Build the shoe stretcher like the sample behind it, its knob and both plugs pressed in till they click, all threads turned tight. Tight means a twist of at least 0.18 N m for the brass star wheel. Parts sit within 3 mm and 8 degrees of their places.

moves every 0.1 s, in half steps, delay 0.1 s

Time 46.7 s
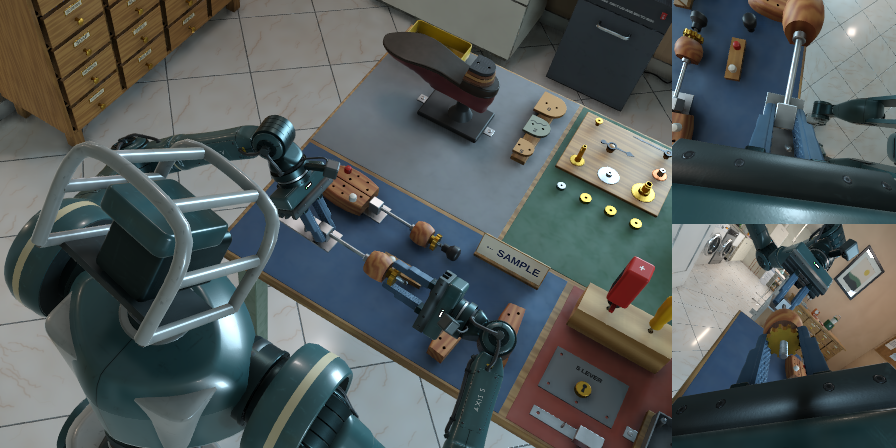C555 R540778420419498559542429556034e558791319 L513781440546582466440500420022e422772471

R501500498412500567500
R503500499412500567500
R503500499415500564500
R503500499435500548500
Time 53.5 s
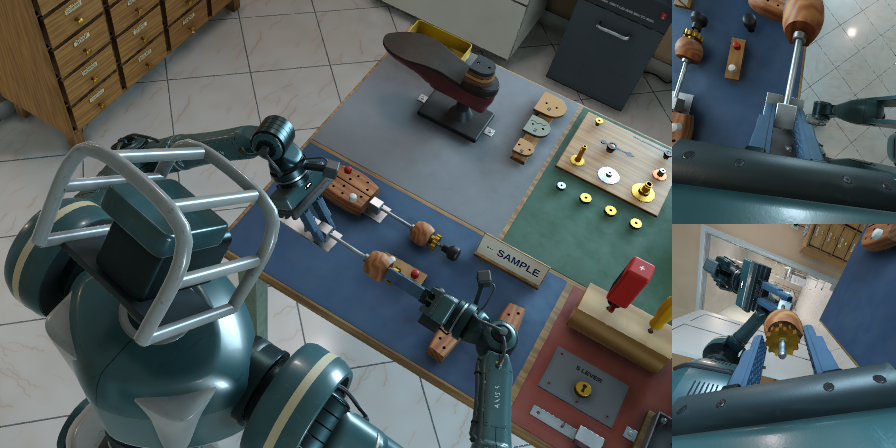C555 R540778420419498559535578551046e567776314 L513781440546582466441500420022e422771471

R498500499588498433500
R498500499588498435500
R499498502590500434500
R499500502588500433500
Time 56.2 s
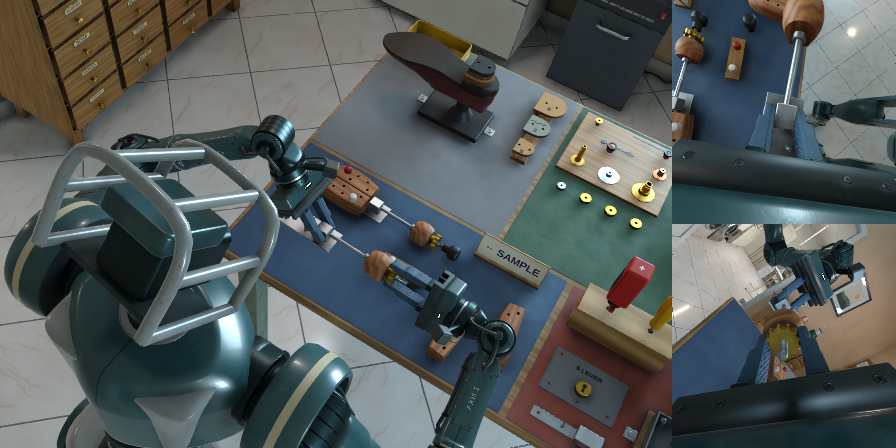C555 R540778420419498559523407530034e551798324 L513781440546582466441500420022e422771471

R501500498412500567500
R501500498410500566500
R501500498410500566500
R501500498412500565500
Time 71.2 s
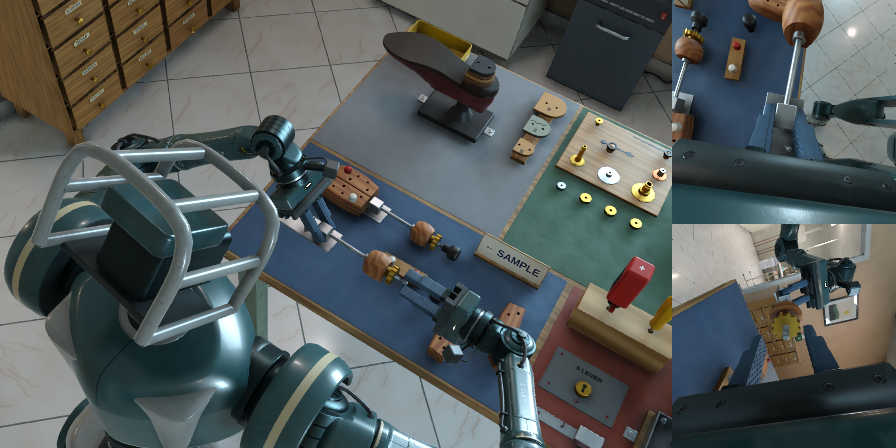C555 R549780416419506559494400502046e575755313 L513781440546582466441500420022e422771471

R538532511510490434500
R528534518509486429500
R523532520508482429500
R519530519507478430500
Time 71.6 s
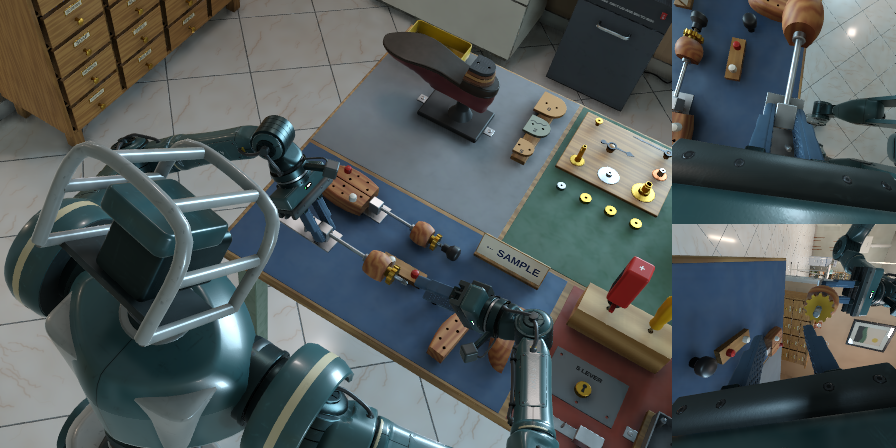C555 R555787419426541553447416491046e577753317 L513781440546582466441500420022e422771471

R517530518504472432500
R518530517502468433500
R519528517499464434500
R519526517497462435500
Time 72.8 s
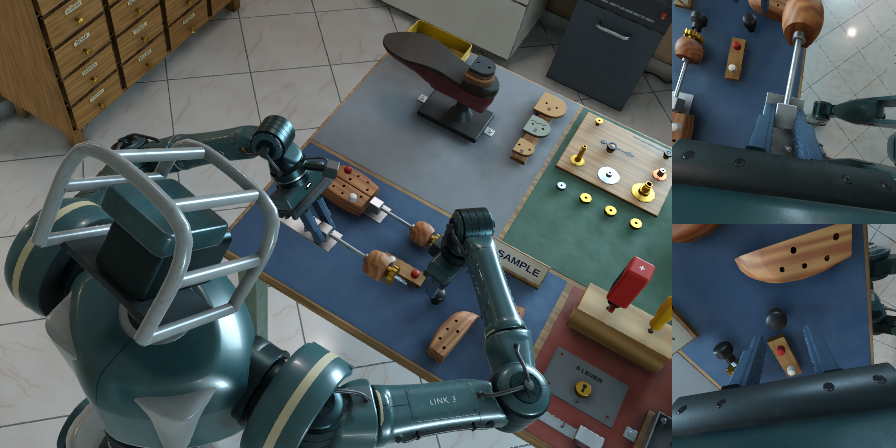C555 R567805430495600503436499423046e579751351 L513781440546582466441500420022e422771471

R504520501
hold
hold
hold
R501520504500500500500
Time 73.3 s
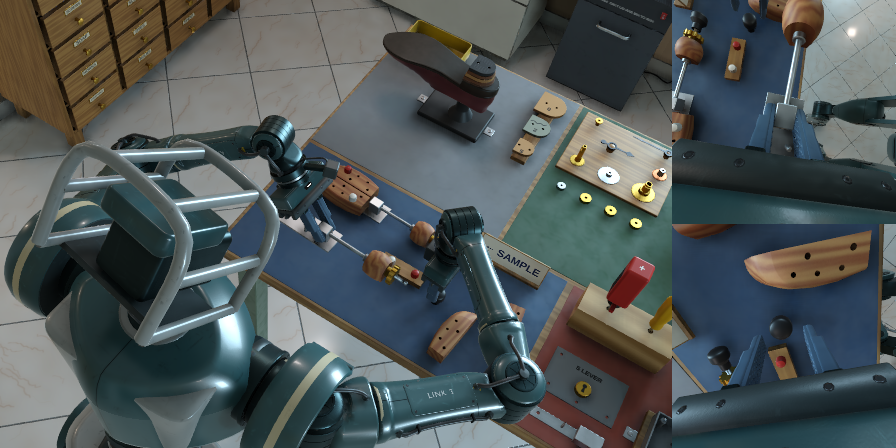C555 R567809430500600500440500420046e578751355 L513781440546582466441500420022e422771471

R504542508
R502552505
R502544501
R501526498
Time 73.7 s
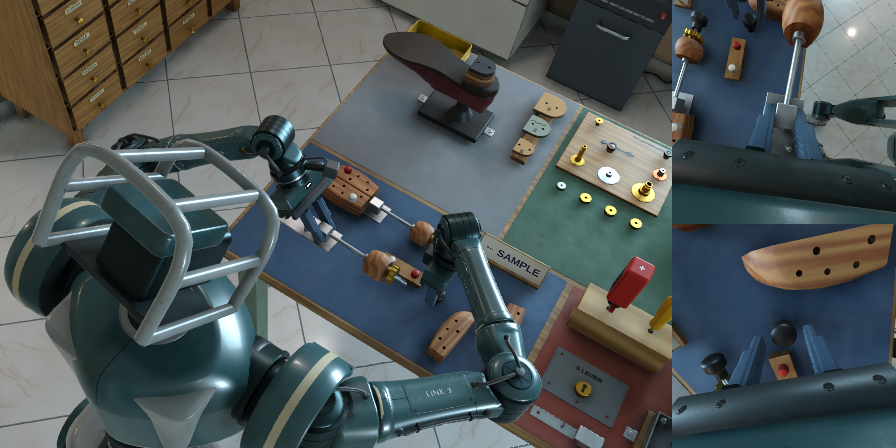C555 R568816431500600500440500420046e578754356 L513781440546582466441500420022e422771471

hold
hold
R500500500
R500500500500500500460
R500500500500500500460
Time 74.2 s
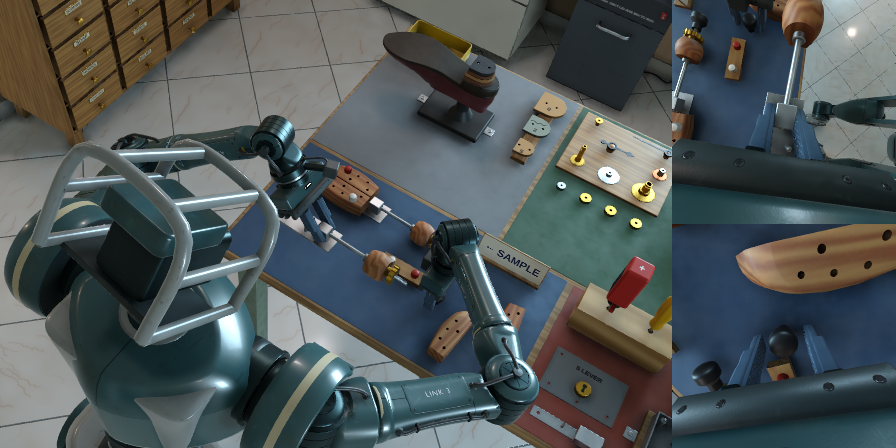C555 R568819431500600500440500420046e577756356 L513781440546582466441500420022e422771471

R500500500500500500460
R500500500500500500467
hold
hold
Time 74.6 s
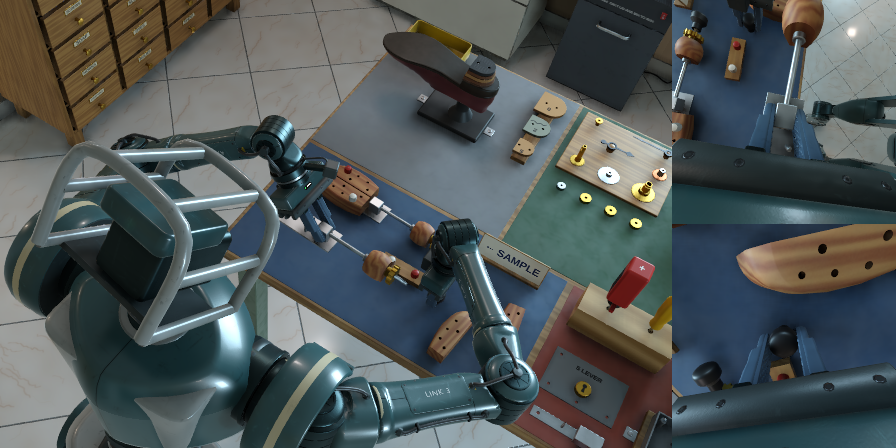C555 R568819431500600500440500420030e577756356 L513781440546582466441500420022e422771471

R498496499
R497476497503494503500
R496456492508484509500
R494452485517468518500
R490458480525452525500
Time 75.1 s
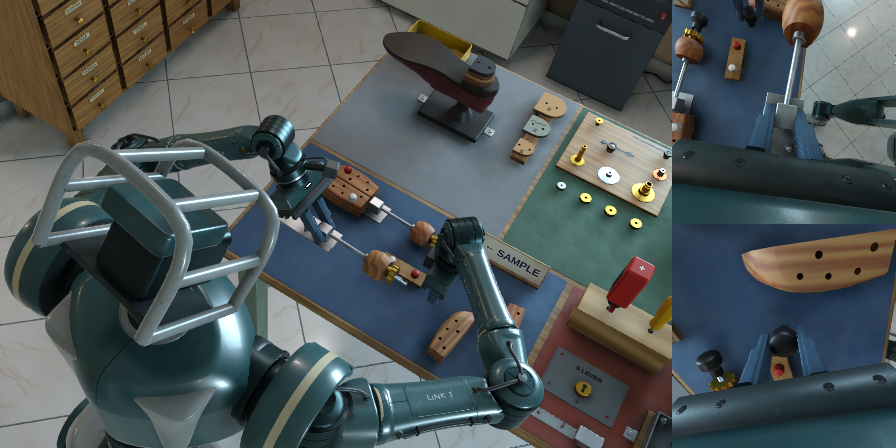C555 R567813430495600504447501415030e578754354 L513781440546582466441500420022e422771471

R491464478533444528500
R491466478539442528500
R489470477543444523500
R488470479546444520500
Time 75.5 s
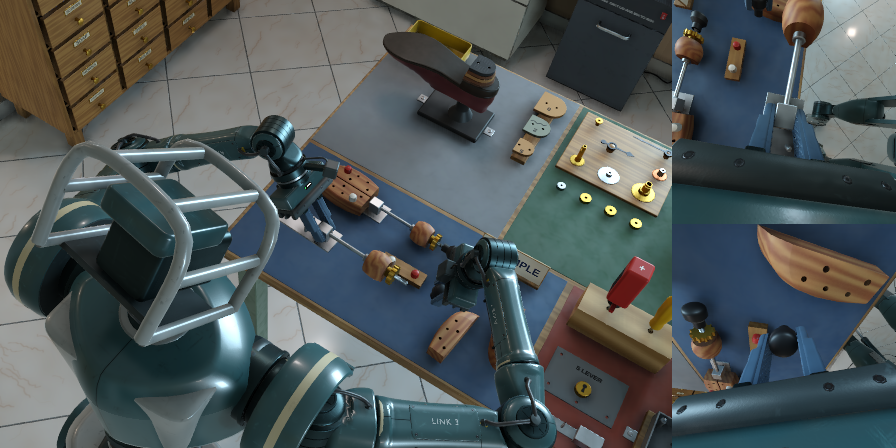C555 R565805425470593522483518403030e580753339 L513781440546582466441500420022e422771471

R490470480549446517500
R492472480552450516500
R492472480557454513500
R490470480560456510500
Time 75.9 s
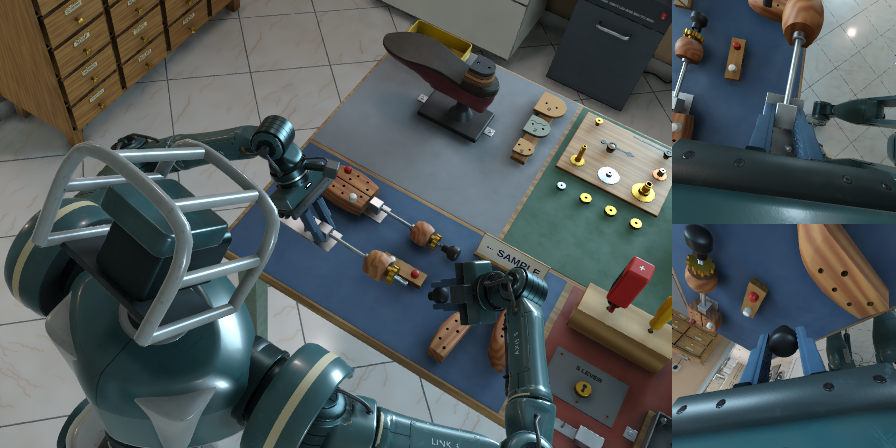C555 R563798420445573541516558420030e578754324 L513781440546582466441500420022e422771471

R491470478563460507500
R491468478566462506500
R493468477566466506500
R491466476568470504500
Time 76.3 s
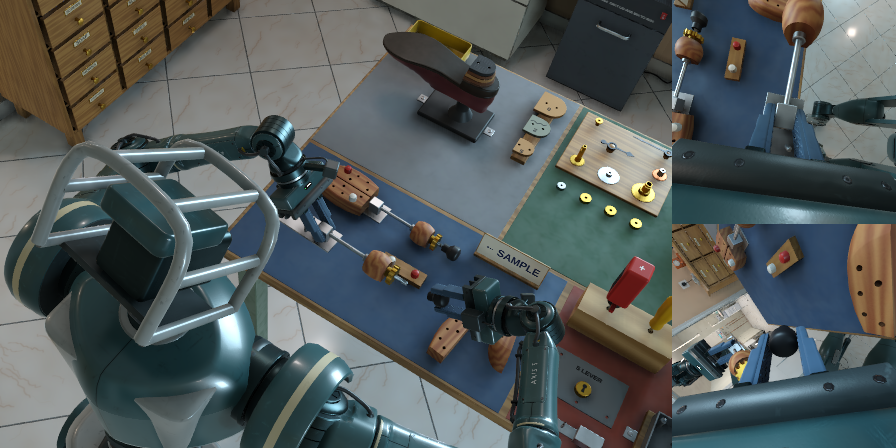C555 R562792416430550552528585456030e577755317 L513781440546582466441500420022e422771471

R491464476571476501500
R490462473574480500500
R487458470572486499500
R484458473570490501500
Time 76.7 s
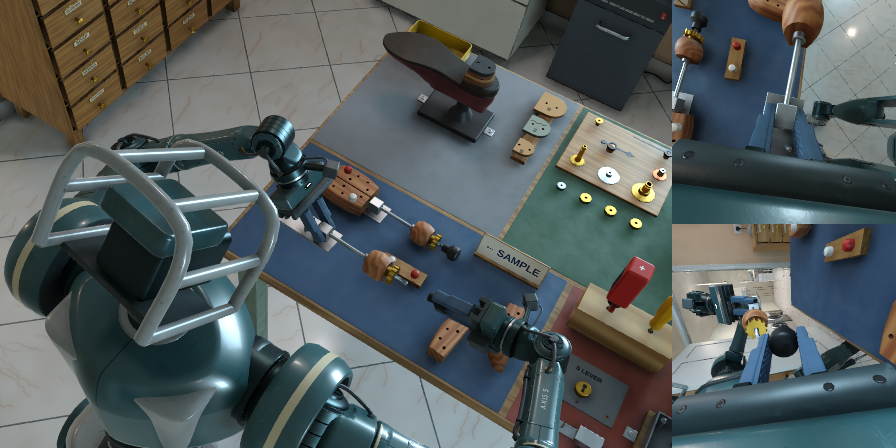C555 R560784411421519558529595509030e574756312 L513781440546582466441500420022e422771471

R472466490551494499500
R466480507530498500500
R476490509513498500500
hold
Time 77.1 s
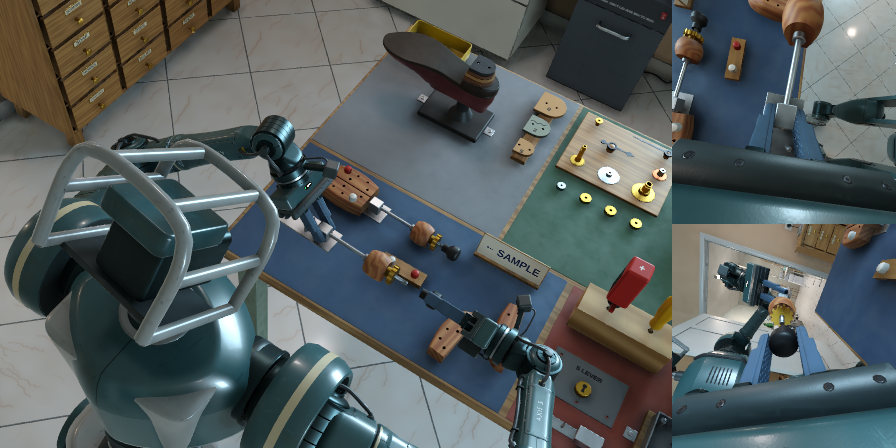C555 R555778409419499559528587540030e573757309 L513781440546582466441500420022e422771471

hold
hold
R489500507502502501500
R480498514
R478498514
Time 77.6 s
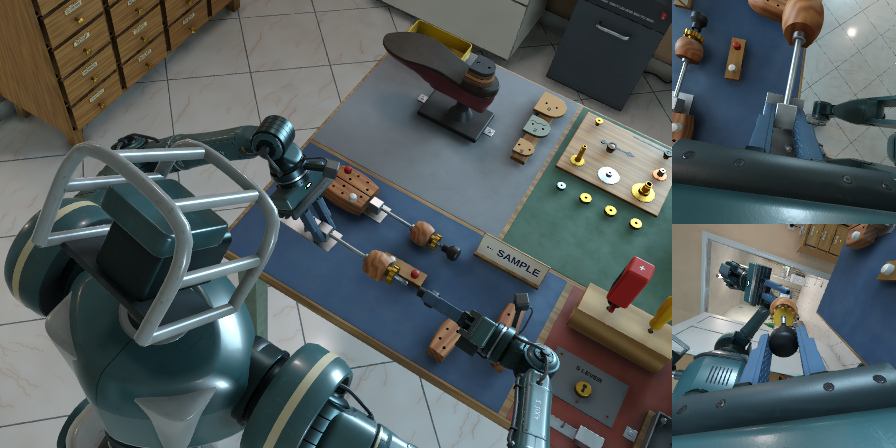C555 R554778410419499559528587541030e573757309 L513781440546582466441500420022e422771471

R481498512
R483500513
R485500512
R491500508
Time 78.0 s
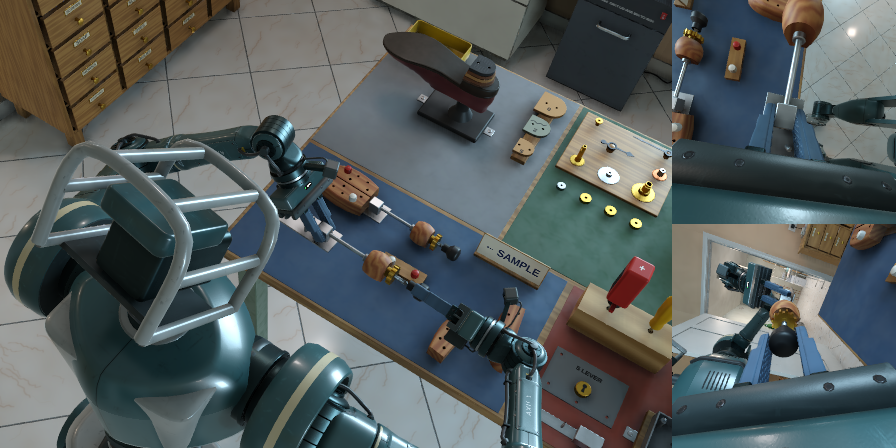C555 R550778413419498559528587541030e573759310 L513781440546582466441500420022e422771471

hold
hold
hold
R490498505
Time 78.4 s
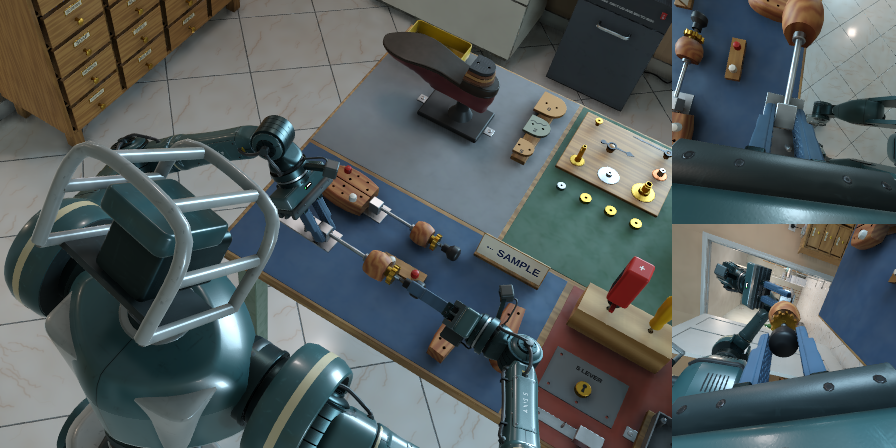C555 R549778414419498559528587541030e573759311 L513781440547582466441500419022e422771471

R483498511
R478500514
R475500517
R471498517
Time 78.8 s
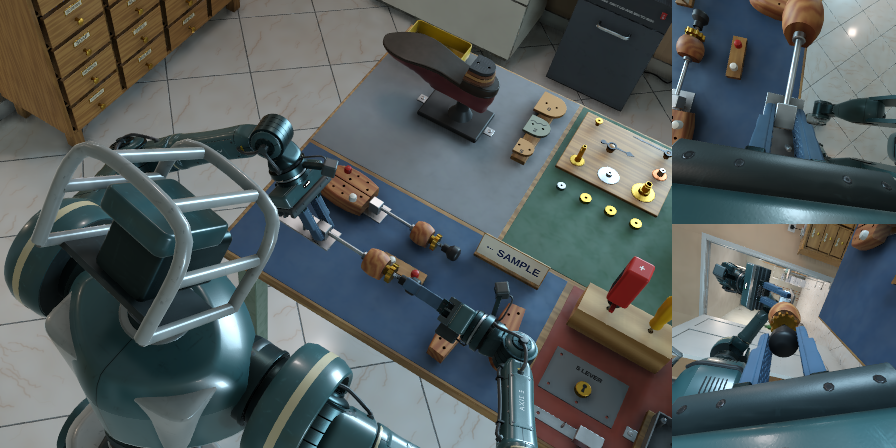C555 R546778416420499560529587540030e573760311 L512781442546582466441500419022e421771471

R468498519
R471498517
Re503502510
hold
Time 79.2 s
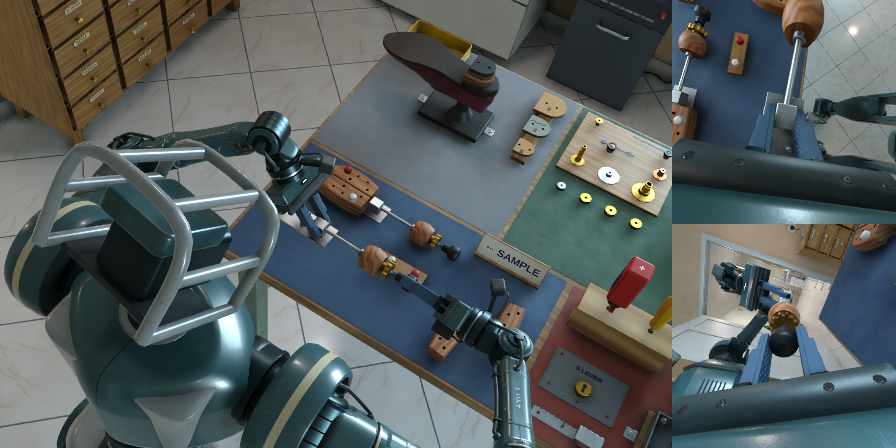C555 R545778417420498560529587541030e573761312 L511781443546582467441500419022e420771471

hold
R487498500
R501498492
R511500487
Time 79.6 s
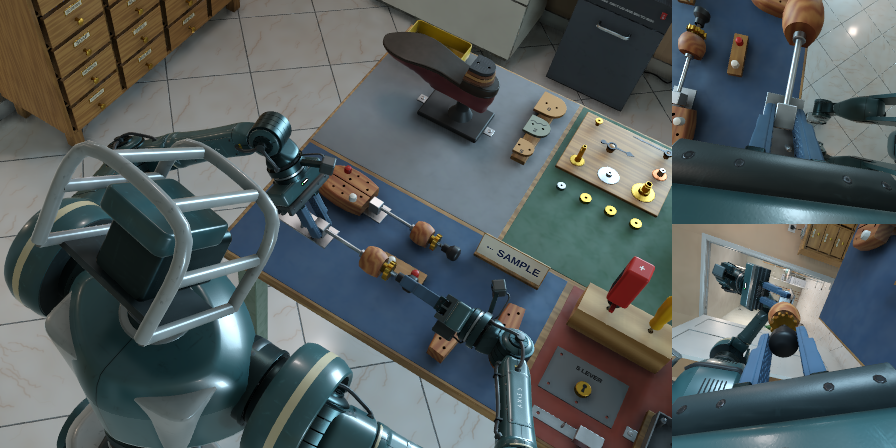C555 R546777416420498560528587541030e573760312 L511781442546582466441500419022e420771471

R516500484
R512500489
hold
hold
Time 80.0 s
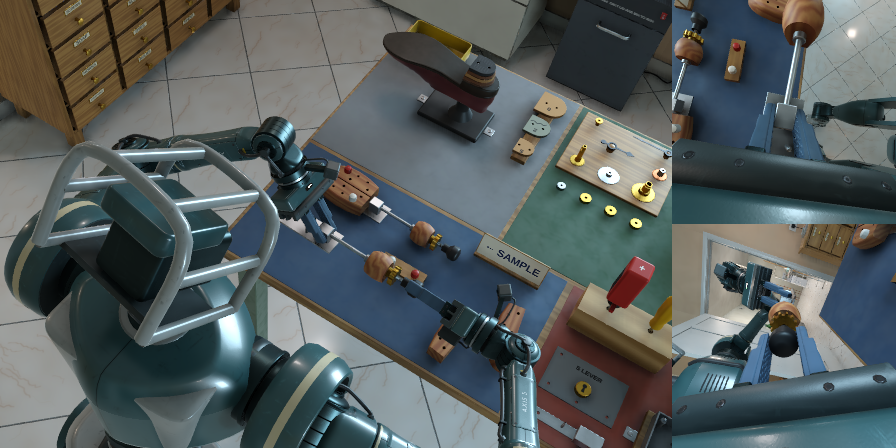C555 R548777414419498559528587541030e573759311 L513781440547582466441500419022e422772471

R500500500
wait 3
R500500500
hold
hold
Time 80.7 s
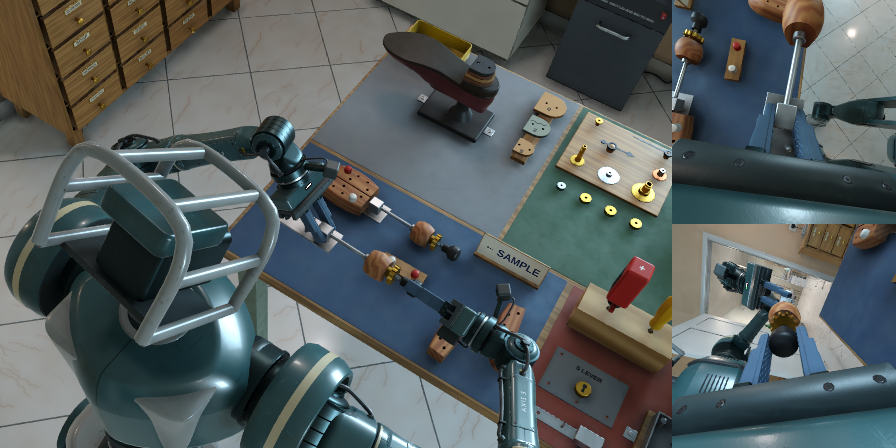C555 R547777414420498559528587541030e573759311 L513781440547582466441500419022e422772471

hold
R500500500
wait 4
R501500498500500500514
hold
hold
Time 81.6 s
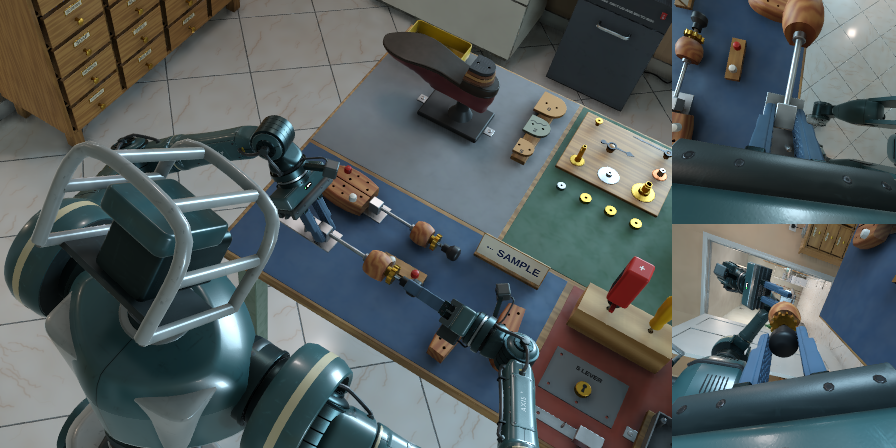C555 R547778414420498559528587541039e573759311 L513781440546582466441500420022e422771471

hold
R511500491
R537500472
R545510479491500495500 L497510501
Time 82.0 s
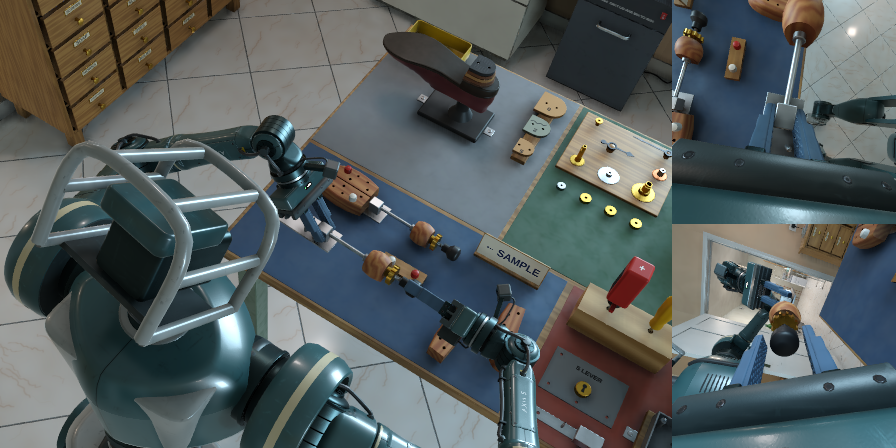C555 R549778413420498559528587541044e573758310 L513781440546582466441500420022e422771471

R528530518471500486500 L492536506
R505542554455502478500 L484564509
R493542565446506473500 L481582512
R488538561443510470500 L480592514
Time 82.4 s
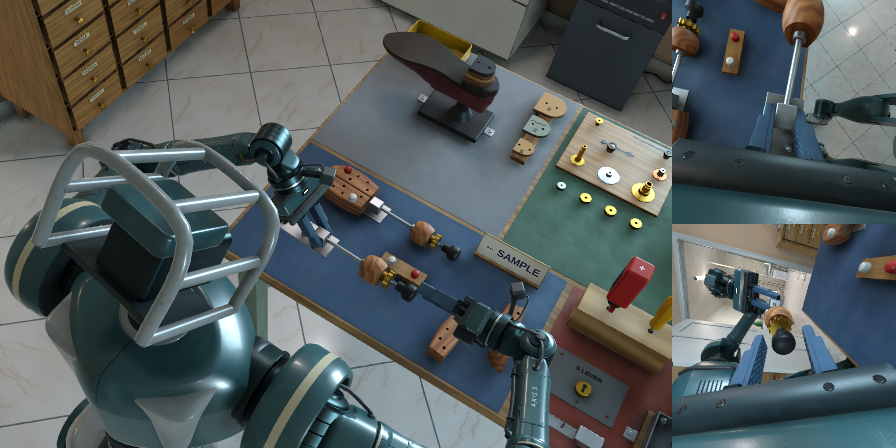C555 R554784418421522557539590520044e575759317 L511791442546582466441500420022e415777469

R488534555441514467500 L481592512
R487534550441518467500 L484588509
R489532549444520466500 L489582509500498500500
R491530545447522465500 L494566504
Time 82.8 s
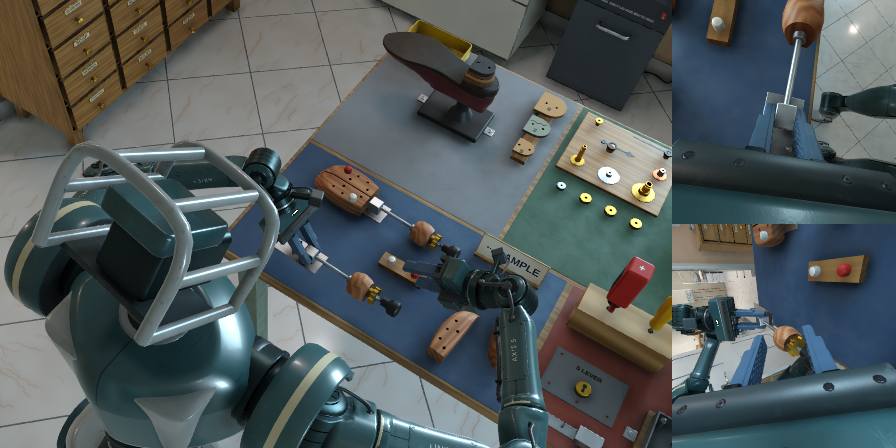C555 R550792430436562546560577478044e579757332 L507811444546582466441500420022e408784465

R493530544447526463500 L497542501
R495530547448528461500e500470612 L498520499
R494528549453530459500e489472619
R493528551457530458500e476474625
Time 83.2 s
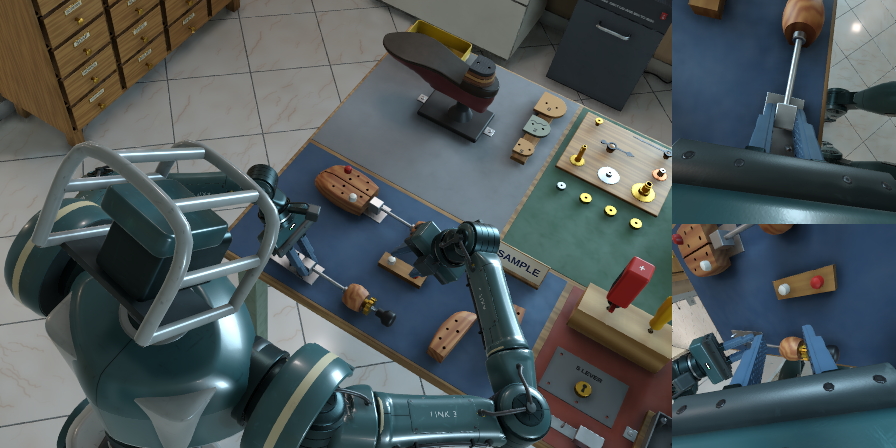C555 R548798439461588528569548446044e579753348 L507820444546582467441500419022e407786463

R490530554460530457500
R492534548466526463500
R493540532479518474500
R497536514490508486500
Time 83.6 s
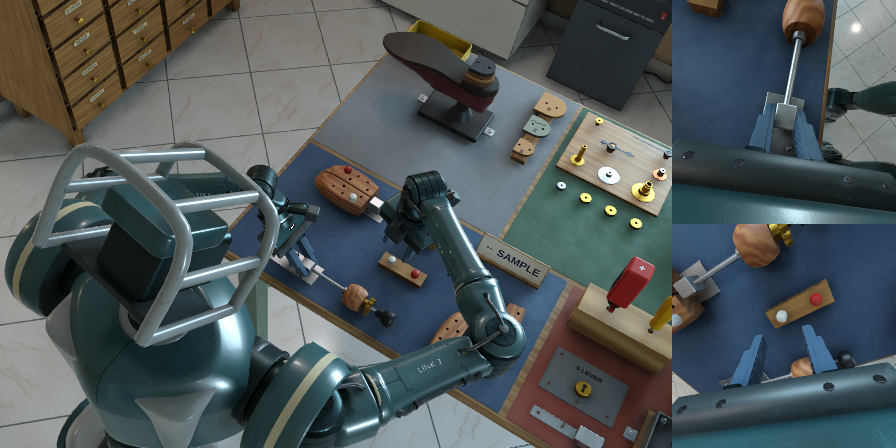C555 R546806451496600503564505423044e570749378 L507820444546582466441500419022e407787463

R499518504496502494500
hold
hold
hold
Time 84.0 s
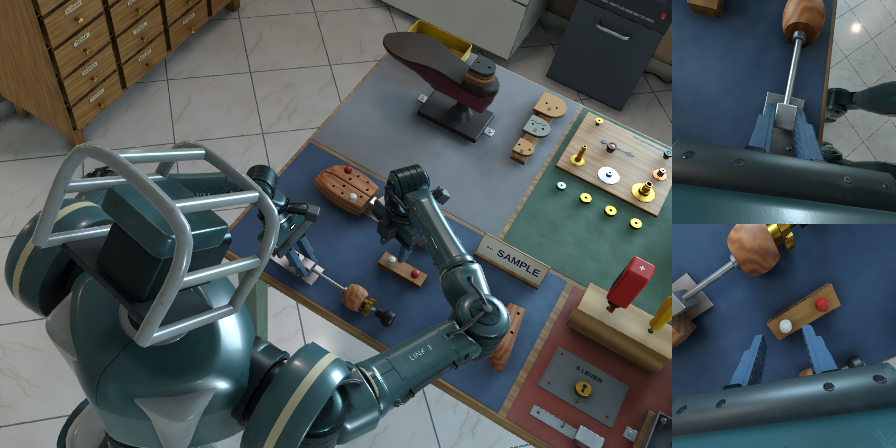C555 R546809452500600500562499422044e568750380 L507820444546582466441500419022e407787463

R499520496502500501488
R498538493
R498544493500500500500
R501536498
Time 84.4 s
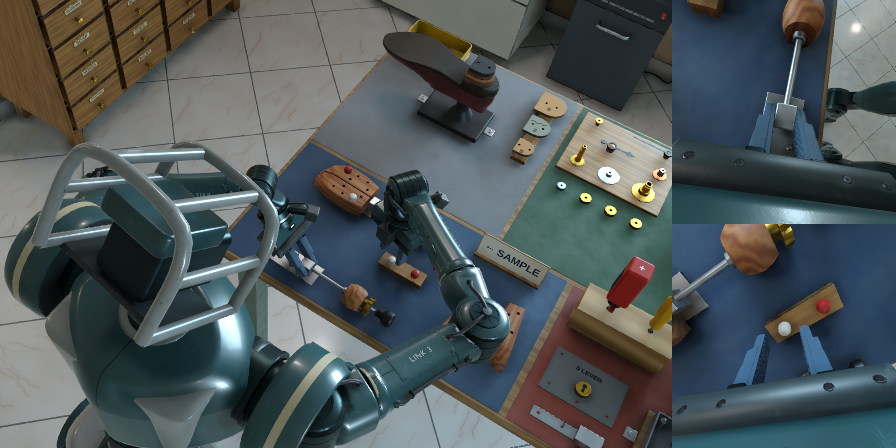C555 R546814451500600500562500422033e569752379 L507820444546582466441500419022e407787463

R500524500
hold
hold
hold
